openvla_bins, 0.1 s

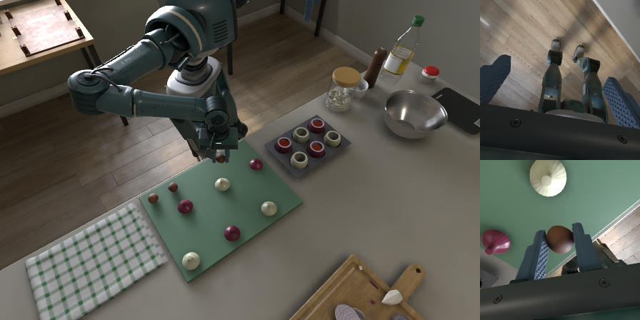R -62 -5 935, 0 59 81, -100 2 -2, 30. L 253 -532 1034, 0 59 81, -39 74 -54, 110. Base. Camera 1748, 0 -59 -81

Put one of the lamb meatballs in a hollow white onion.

146 123 131 128 128 129 69 128 128 128 128 128 128 255 128 128 128
